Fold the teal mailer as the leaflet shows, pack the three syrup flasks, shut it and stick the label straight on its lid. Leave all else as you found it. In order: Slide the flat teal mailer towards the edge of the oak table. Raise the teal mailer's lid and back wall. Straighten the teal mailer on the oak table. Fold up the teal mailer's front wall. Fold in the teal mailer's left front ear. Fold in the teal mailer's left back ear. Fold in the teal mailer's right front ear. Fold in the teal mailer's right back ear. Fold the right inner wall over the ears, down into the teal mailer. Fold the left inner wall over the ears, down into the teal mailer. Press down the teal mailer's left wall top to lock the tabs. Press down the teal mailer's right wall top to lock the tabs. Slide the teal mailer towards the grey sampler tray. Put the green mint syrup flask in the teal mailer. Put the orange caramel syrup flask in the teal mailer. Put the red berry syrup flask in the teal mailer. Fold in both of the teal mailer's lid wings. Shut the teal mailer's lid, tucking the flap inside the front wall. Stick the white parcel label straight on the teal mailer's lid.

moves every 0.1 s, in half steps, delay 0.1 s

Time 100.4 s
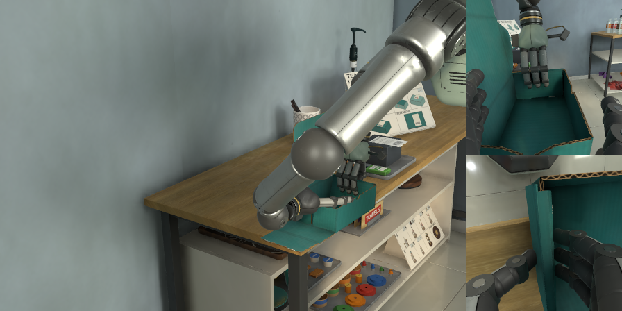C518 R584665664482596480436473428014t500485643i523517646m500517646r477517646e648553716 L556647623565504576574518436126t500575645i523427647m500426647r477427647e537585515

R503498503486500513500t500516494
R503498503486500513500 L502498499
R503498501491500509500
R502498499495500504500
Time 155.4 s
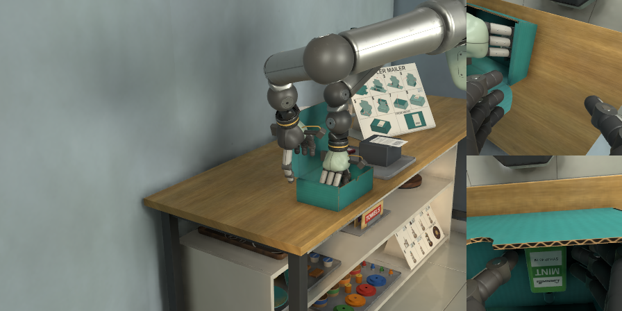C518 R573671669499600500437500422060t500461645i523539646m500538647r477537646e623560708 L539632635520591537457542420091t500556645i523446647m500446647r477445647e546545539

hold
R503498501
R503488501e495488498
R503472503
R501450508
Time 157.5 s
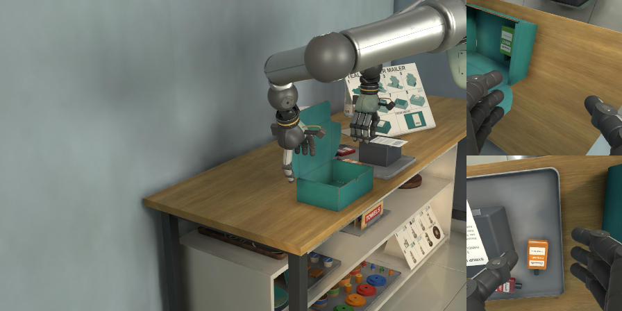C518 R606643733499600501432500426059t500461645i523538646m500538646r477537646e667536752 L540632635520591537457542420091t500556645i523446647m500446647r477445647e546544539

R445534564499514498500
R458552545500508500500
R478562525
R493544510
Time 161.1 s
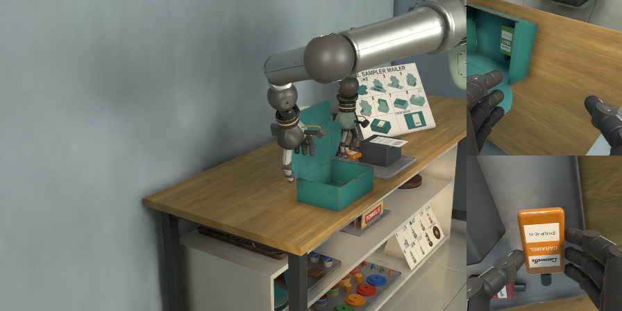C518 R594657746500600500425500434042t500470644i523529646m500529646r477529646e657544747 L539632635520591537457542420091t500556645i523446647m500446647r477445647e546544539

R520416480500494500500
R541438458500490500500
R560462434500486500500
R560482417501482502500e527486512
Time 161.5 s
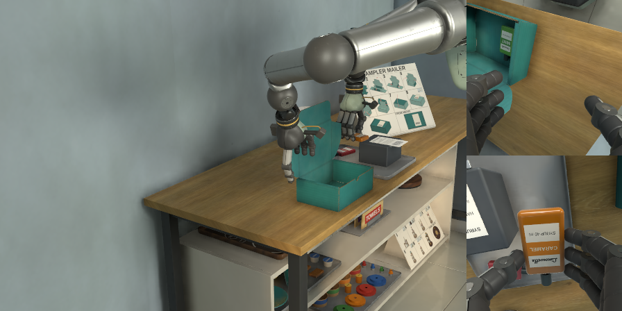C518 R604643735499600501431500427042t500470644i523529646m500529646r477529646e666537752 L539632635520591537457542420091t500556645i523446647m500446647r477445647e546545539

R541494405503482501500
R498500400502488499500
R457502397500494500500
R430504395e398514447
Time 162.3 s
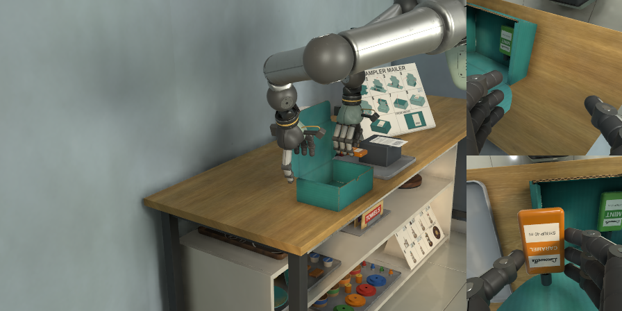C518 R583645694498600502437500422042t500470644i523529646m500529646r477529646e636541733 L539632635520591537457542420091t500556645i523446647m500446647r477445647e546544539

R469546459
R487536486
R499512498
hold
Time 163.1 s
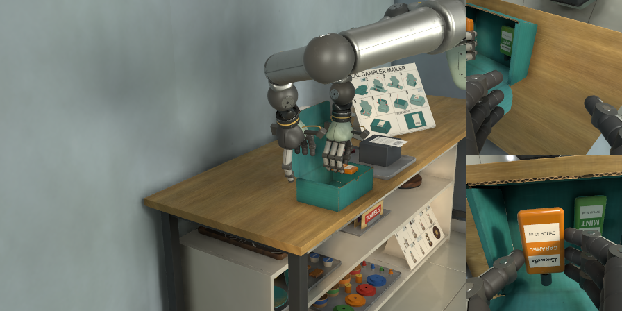C518 R578658688500600501437501422042t500470644i523529646m500529646r477529646e631550725 L539632634520591537457542420091t500556645i523446647m500446647r477445647e546544539

R502556499498502501500e497538484
R503542501e498530486
R504530498
R502522499500500500500
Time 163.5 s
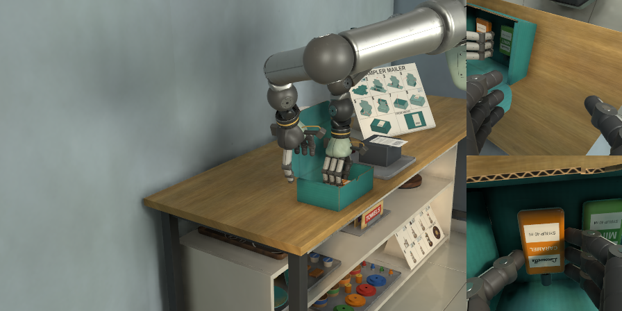C518 R578669688500600500436500423042t500470644i523529646m500529646r477529646e630556722 L539632635520591537457542420091t500556645i523446647m500446647r477445647e546544539

R503518501
R503510501
hold
hold
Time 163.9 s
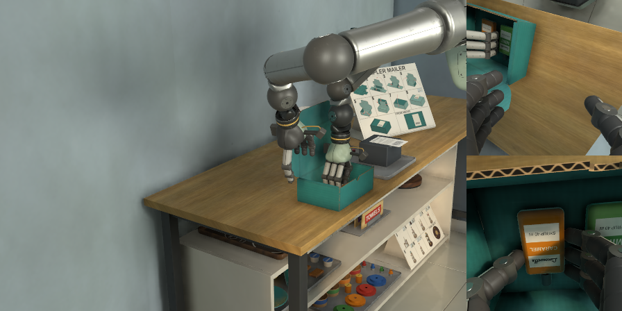C518 R578671688500600500436500423042t500470644i523529646m500529646r477529646e630558721 L539632635520591537457542420091t500556645i523446647m500446647r477445647e546544539

Rt500506499i500497500m500496500r500497500
Rt500502500i500499500m500499500r500499500
Rt500499500i500501500m500501500r500501500
hold
Rt500499500i500501500m500501500r500501500
Rt500499500i500501500m500501500r500501500
Rt500497500i500503500m500504500r500504500
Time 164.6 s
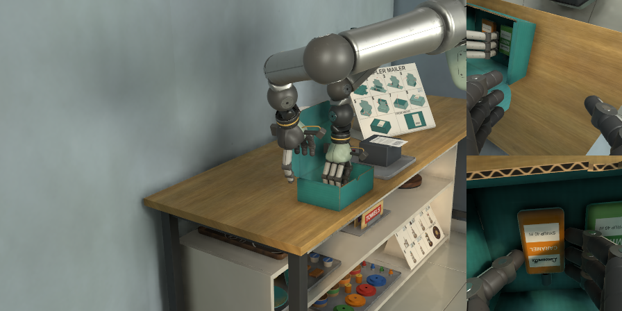C518 R578671688500600500436500423045t500468645i523531646m500531646r477531646e630558721 L539632635520591537457542420091t500556645i523446647m500446647r477445647e546545539

Rt500492500i500507500m500508500r500507500
Rt500492500m500507500
Rt500492500
Rt500494500
Rt500495500
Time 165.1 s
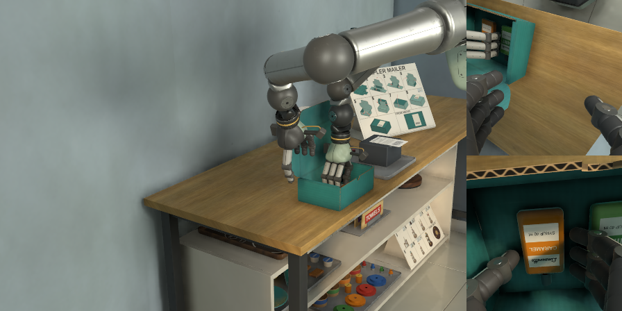C518 R578671688500600500436500423060t500460645i523537646m500538646r477537646e630558721 L539632635520591537457542420091t500556645i523446647m500446647r477445647e546545539

Rt500497500
Rt500501500
R502496499t500501500
R502482499t500504500i500498500m500498500r500499500
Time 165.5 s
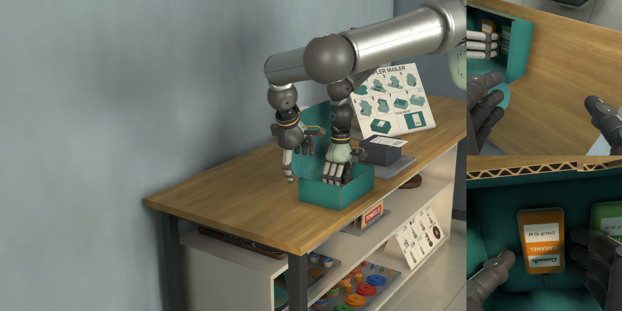C518 R578671688500600500436500423062t500458645i523537646m500538646r477537646e630558721 L539632635520591537457542420091t500556645i523446647m500446647r477445647e546545539

R502464499t500507499i500497500m500496500r500497500
R499438494501500502500t500501500i500501500m500500501r500501500
R496416486t500500501i500501500m500501500
R494398481503500501500t500499500m500502500e489440505
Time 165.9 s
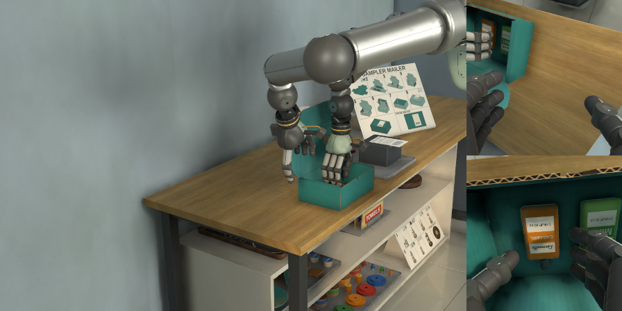C518 R577659686499600500436500423058t500461645i523537646m500537647r477537646e630551724 L539632635520591537457542420091t500556645i523446647m500446647r477445647e546545539

R496400480503500501500e490440502
R499438487e493466499
R501478497e494488496
R503498501
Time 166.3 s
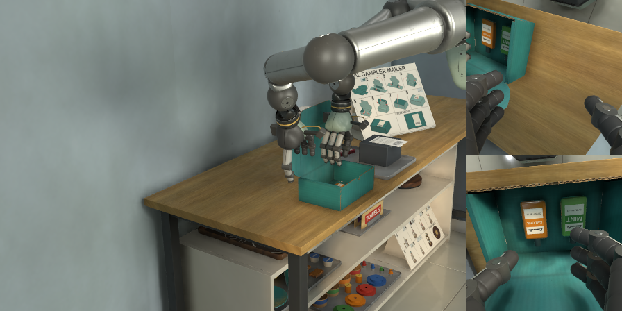C518 R576645684498600502436500423059t500461645i523537646m500538646r477538646e629542725 L539632634520591537457542420091t500556645i523446647m500446647r477445647e546545539

hold
R510498507t500498500i500502500m500502500r500502500
R537498540t500494500i500506500m500505500r500505500
R570496579t500491500i500509500m500508500r500508500
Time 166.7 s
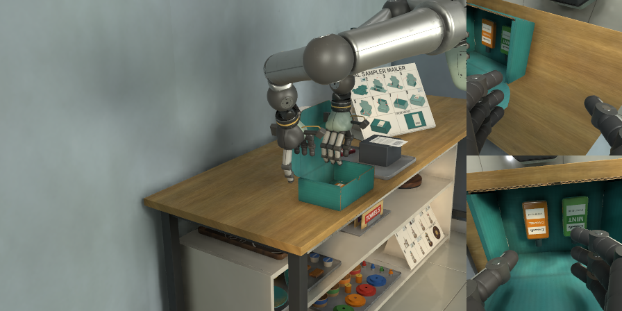C518 R579645687499600502436500423062t500460645i523539646m500539646r477539646e632542728 L539632634520591537457543420091t500556645i523446647m500446647r477445647e546545539

R584494596t500489500i500511500m500511500r500510500
R587494597t500488500i500512500m500512500r500512500e587482573
R586494595t500487500i500512500m500512500r500512500e589480563
R581492593t500487500i500512500m500512500r500512500e595486557
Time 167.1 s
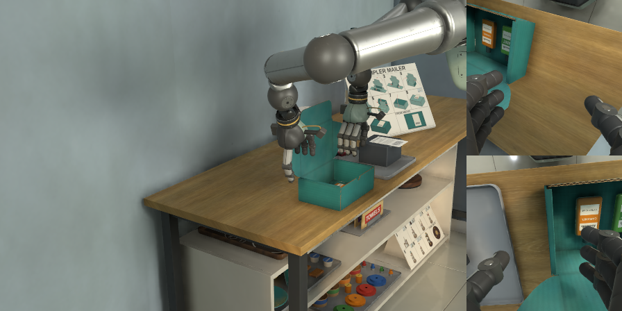C518 R598644709498600501436500423087t500447645i523552647m500552647r477552646e652538745 L539632635520591537457542420091t500556645i523446647m500446647r477445647e546544539

R574494594500502500500t500488500i500511500m500511500r500511500e593484548
R564496596i500507500m500507500
R543496603500504500500
R519496607499506498500
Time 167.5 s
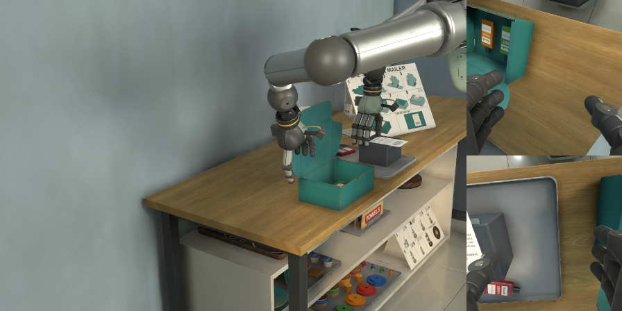C518 R611643730498600501435500424108t500437645i523562647m500562647r477562646e672536754 L539632635520591537457542420091t500556645i523446647m500446647r477445647e546545539

R492502611499510498500
R470502611499512498500
R459502614499512498500e461498486
R455506612500512500500
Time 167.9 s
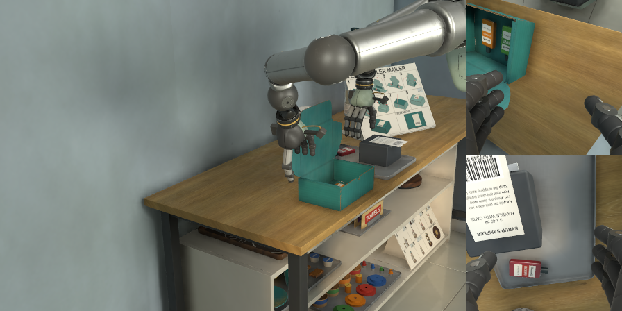C518 R606644755500600500429500430109t500436645i523562647m500562647r477563646e671535754 L539632635520591537457542420091t500556645i523446647m500446647r477445647e546545539

R461520594500510500500
R469536579500508500500
R476550561
R484558542
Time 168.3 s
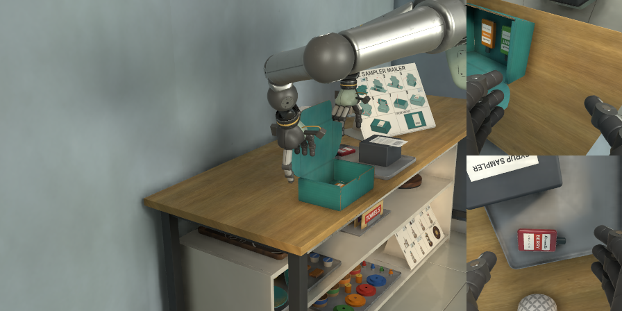C518 R599651773500600499425499434109t500436645i523562647m500562647r477563646e659542748 L539632635520591537457542420091t500556645i523446647m500446647r477445647e546544539

R492538521
hold
hold
hold
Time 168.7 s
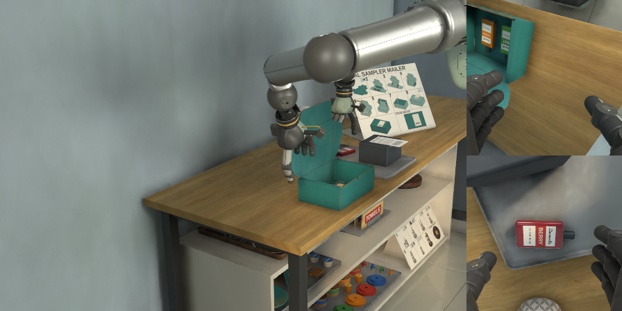C518 R597656776500600500425500434109t500436645i523562647m500562647r477563646e655546746 L539632635520591537457542420091t500556645i523446647m500446647r477445647e546544539

hold
hold
R501530502500510500500
R501558502500518500500
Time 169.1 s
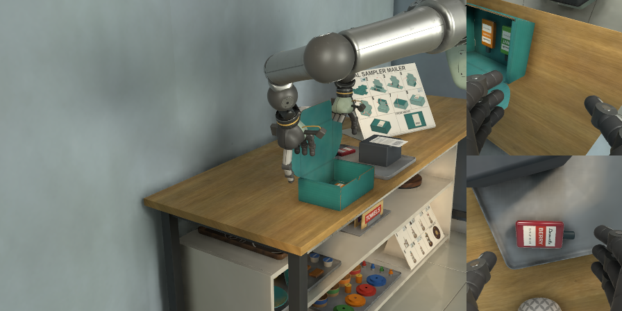C518 R597659777500600500423500436109t500436645i523562647m500562647r477563646e654548745 L539632635520591537457542420091t500556645i523446647m500446647r477445647e546544539

R502558499500514500500
R502540499500508500500
R502530499503504501500
R503524497
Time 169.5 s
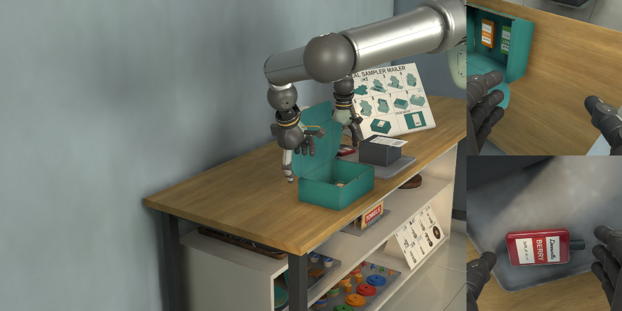C518 R597670777500600500419500442109t500436645i523562647m500562647r477563646e649557739 L539632635520591537457542420091t500556645i523446647m500446647r477445647e546544539

R504512498
hold
R502498499
hold
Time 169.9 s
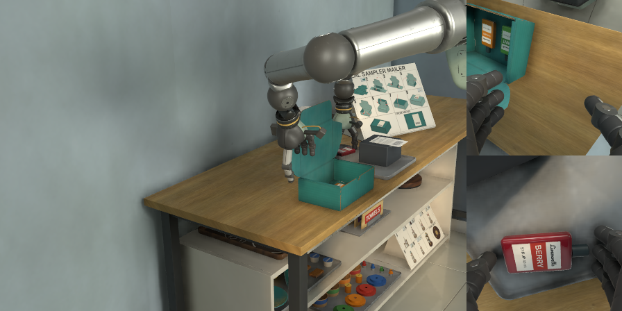C518 R597671777500600500419500442109t500436645i523562647m500562647r477563646e648559738 L539632635520591537457542420091t500556645i523446647m500446647r477445647e546544539

Rt500503500i500498500m500499500r500498500
Rt500506500i500495500m500496500r500494500
Rt500510500i500492500m500492500r500491500
Rt500511500i500490500m500490500r500489500
Ri500489500m500489500r500489500
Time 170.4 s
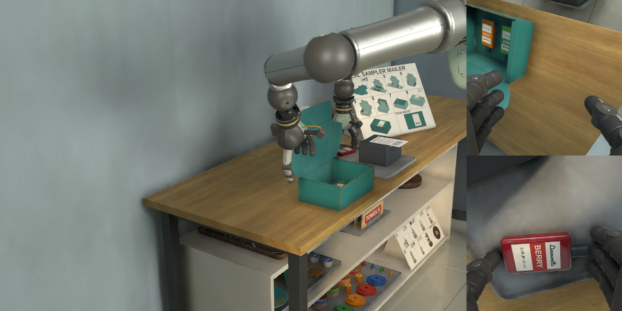C518 R597671777500600500419500442095t500443645i523555647m500556647r477554646e648559738 L539632635520591537457542420091t500556645i523446647m500446647r477445647e546544539

Rt500506500i500495500m500495500r500494500
Rt500493500i500495500m500501500r500496500
Rt500498500i500501500m500498500r500499500
Rt500502501i500499500m500496500r500498500
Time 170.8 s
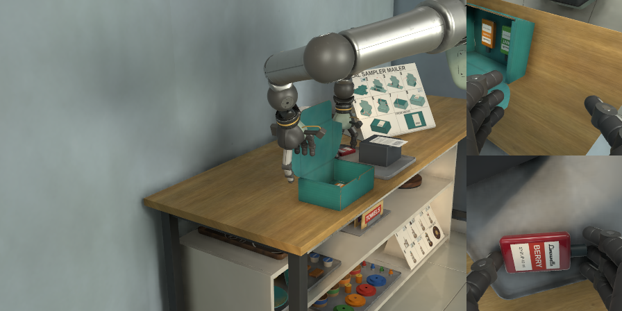C518 R597671777500600500419500442094t500442645i523550646m500554647r477548646e648559738 L539632635520591537457542420091t500556645i523446647m500446647r477445647e546544539

Rt500511500i500494500m500491500r500494500
Ri500493500r500493500
Rt500510500i500492500m500491500r500494500
Rt500510500m500488500r500496500
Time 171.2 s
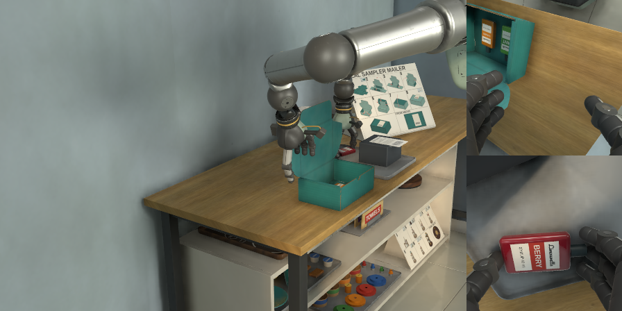C518 R597671777500600500419500442090t500446645i523545646m500554646r477543646e649559738 L539632635520591537457542420091t500556645i523446647m500446647r477445647e546544539

Rm500486500
Rt500510500m500487500
Rt500508500i500499500m500489500
Rt500506500i500501500m500490500r500501500
Rt500504500i500502500m500491500r500502500
R505496498t500503500
R504478498t500503500i500502500r500502500
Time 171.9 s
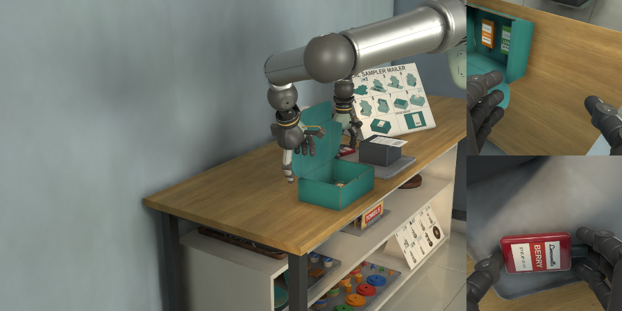C518 R597671777500600500419500442090t500446645i523544646m500554646r477542646e649559739 L539632635520591537457542420091t500556645i523446647m500446647r477445647e546544539

R504454498t500502500i500500501m500492500r500500501
R504430498
R505416496i500499500m500493501e520440531
R509410490t500503501
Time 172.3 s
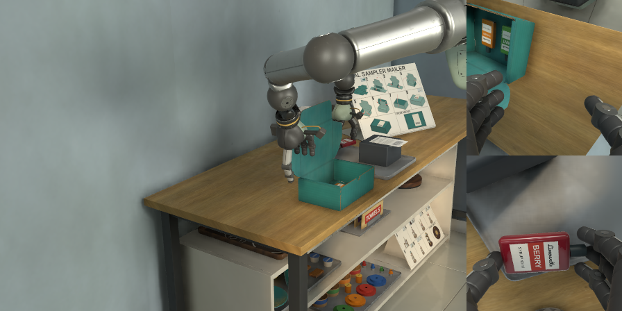C518 R597658777499600501419500442090t500445644i523544647m500553646r477542647e655548745 L539632635520591537457542420091t500556645i523446647m500446647r477445647e546544539

R514420476499496498500
R521436454500492500500
R532458429500488500500t500505500r500500499
R545476404500484500500m500493500r500499499
